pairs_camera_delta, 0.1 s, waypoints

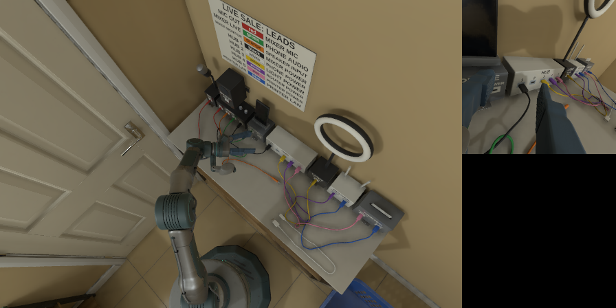R 93 -19 1182, 99 0 14, 6 90 -43, 70. Base. Camera 2046, -14 -37 -92

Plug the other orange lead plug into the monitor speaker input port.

position x=+71 y=+97 z=-35 rotation rx=+1.6 ry=+6.9 rz=+24.2 | base forward=+0 left=+1 turn_left=+0.0
